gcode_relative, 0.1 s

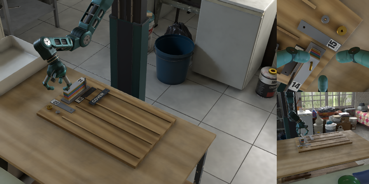R 587 -3 135, -1 0 -100, -4 -100 0, 51, tips 0 -34 138, 29 17 138, -30 17 138. Base. Camera 1698 1014 1326, -69 -35 -64, -48 88 3

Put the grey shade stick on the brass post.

G91 G1 X1.7 Y1.7 Z-10.6 A-0.4 B0.2 C3.8 S51.9
